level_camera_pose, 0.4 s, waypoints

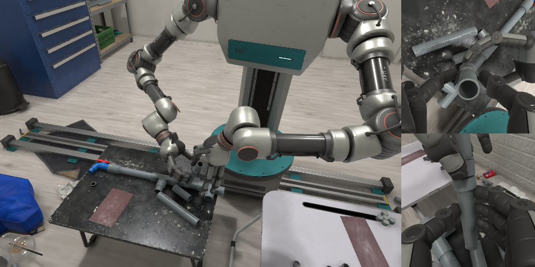R -22 617 561, 59 38 -72, -77 0 -64, 14, tips 0 -17 145, 23 14 147, 0 15 147, -23 15 146. L 3 563 536, -51 85 13, -41 -37 83, 25, tips 0 22 145, 23 -80 144, 0 -21 147, -23 -80 144. Base. Camera 1058, 1 62 79, 100 -2 0
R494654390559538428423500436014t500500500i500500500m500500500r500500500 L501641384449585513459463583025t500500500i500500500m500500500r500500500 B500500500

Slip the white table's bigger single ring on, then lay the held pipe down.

R494654390559538429423500436000t500523489i500486494m500484493r500487495 L510635385450586512458464583042t500509500i500485491m500492500r500486492
